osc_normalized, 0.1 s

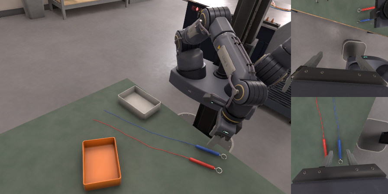R 489 154 72, 4 -17 -98, -97 -26 1, 42. L 322 333 265, 0 0 -100, 0 -100 0, 110. Camera 1031 216 630, -64 -42 -64, -60 79 8

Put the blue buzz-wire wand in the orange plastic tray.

[0.001, -0.005, -0.008, 0.000, 0.000, 0.000, 0.23, 0.000, 0.000, 0.000, 0.000, 0.000, 0.000, -1.00]
